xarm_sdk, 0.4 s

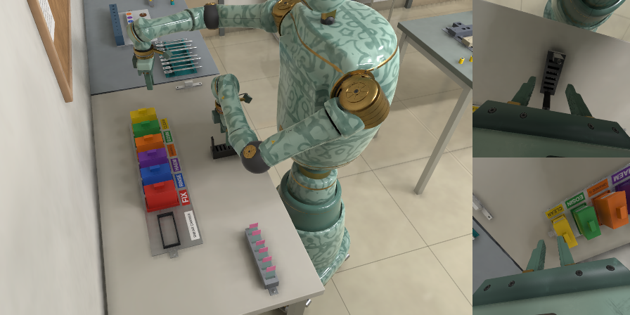R 535 -360 180, 0 0 -100, 26 97 0, 24. L 318 -108 84, 1 0 -100, 0 100 0, 60. Base. Camera 591 909 1039, -21 -67 -71, -96 29 0
right.set_servo_cartesian([534.7, -359.9, 180.2, 180.0, -0.1, 165.2])
right.set_gripper_position(186)
left.set_servo_cartesian([317.7, -108.3, 84.3, 180.0, 0.4, 179.9])
left.set_gripper_position(462)
base.move(0.0, 0.0, 0.0)

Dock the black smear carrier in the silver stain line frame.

right.set_servo_cartesian([534.7, -360.0, 180.2, 180.0, -0.1, 165.2])
left.set_servo_cartesian([317.6, -107.4, 31.6, 180.1, 0.4, 180.0])
base.move(-0.1, 0.2, 0.0)
